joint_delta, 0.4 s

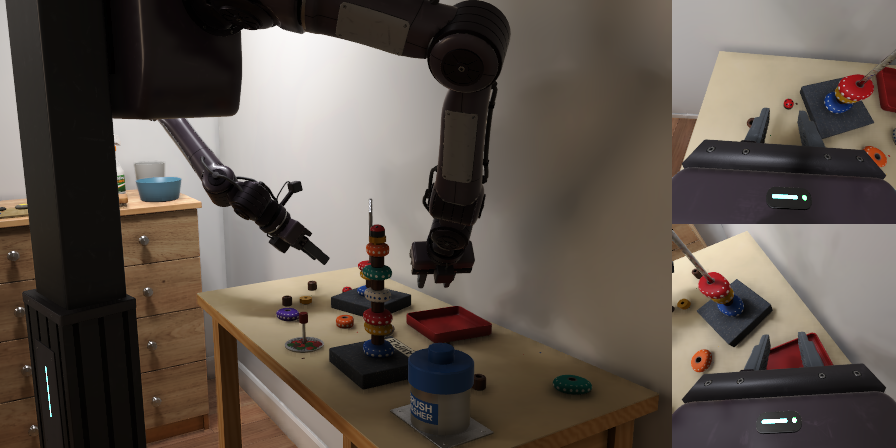R joints 65 53 -122 86 7 5 -111, 514 -190 848, 47 56 -68, 76 -65 0, 40. L joints 54 43 -119 102 24 -47 -100, 465 101 857, 71 -20 -67, -26 -96 0, 41. Torso joints 863. Base. Camera -467 -968 1214, 67 72 -20, 73 -68 -2

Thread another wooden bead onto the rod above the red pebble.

R500500500499500501500500 L513563468423475705482499 B500500500
